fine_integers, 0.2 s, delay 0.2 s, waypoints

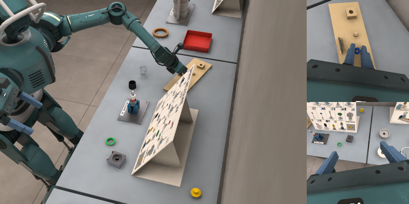R 286 -322 343, 72 17 -67, 29 -95 8, 110. L 660 362 66, 46 49 -74, 72 -70 -1, 16. Base. Camera 818 -903 1092, -18 69 -70, 97 25 1
28556,-32244,34262,-27882,-4673,-12553,11000,65982,36248,6568,-24770,-10434,-9464,1598,0,0,0

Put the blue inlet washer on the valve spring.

28542,-32254,34265,-27885,-4668,-12552,11000,60776,29870,11495,-27277,-7139,-9234,1449,3,-35,-3
